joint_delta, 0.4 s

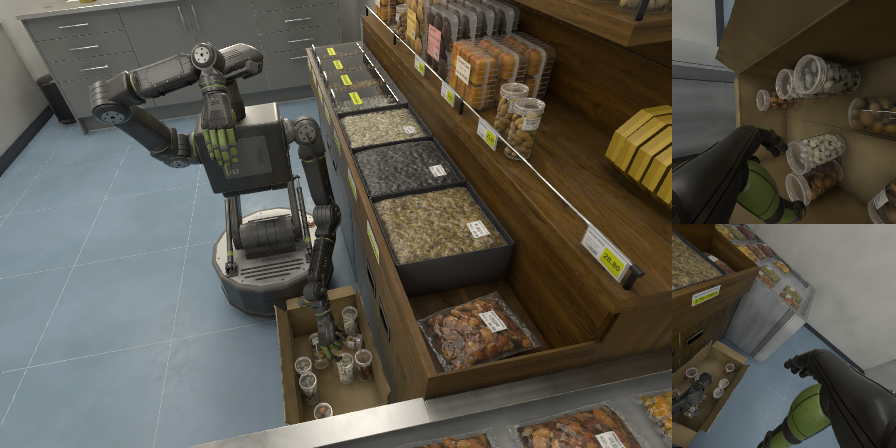R joints 145 15 -87 91 -72 97 -102, 359 13 919, 0 0 -100, 100 0 0, 96, tips 15 -12 123, 21 106 124, 4 106 125, -13 107 122, -28 104 102. L joints 18 7 -29 57 -22 -42 -3, 519 214 178, 15 60 -78, -85 48 21, 70, tips 15 -5 125, 23 -90 126, 6 -90 125, -10 -40 66, -22 -39 60. Torso joints 15. Camera 1291 162 1419, -75 8 -66, 17 98 -8

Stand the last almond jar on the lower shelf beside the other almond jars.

L540517439491680502312503t500503500i500501500m500500500r500500500l500500501
